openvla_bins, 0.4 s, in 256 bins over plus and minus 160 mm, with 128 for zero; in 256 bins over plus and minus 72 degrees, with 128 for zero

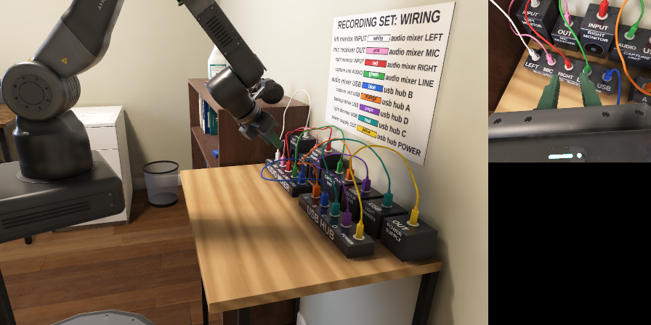R 81 -57 926, 54 51 67, 61 32 -73, 30. Base. Camera 1153, 0 -94 -34

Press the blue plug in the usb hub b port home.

139 134 48 119 143 147 69 128 128 128
